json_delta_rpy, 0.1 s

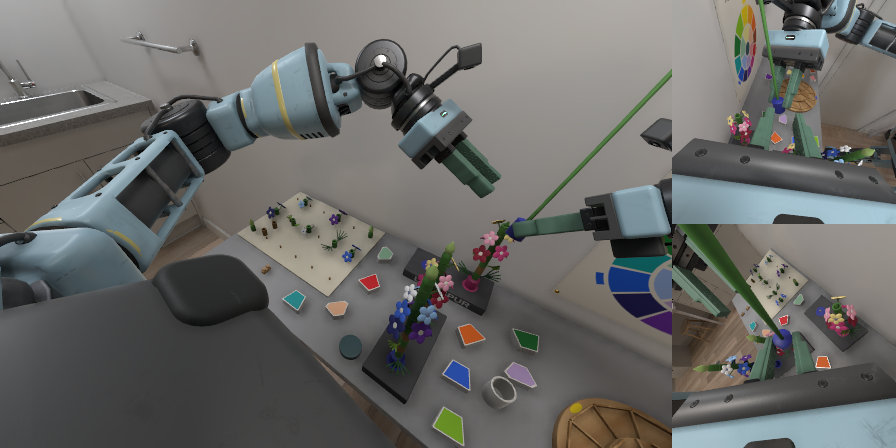R 553 47 277, -3 74 -68, 88 -30 -37, 24. L 538 121 330, 11 -86 -50, -99 -12 0, 27. Base. Head 44 42. Camera 177 58 523, 53 52 -67, 70 -71 0

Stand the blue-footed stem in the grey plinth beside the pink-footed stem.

{"right": {"position": {"x": -1.3, "y": 0.5, "z": 2.6}, "rotation": {"roll": -0.8, "pitch": -2.4, "yaw": 3.1}, "grip": 0.00}}
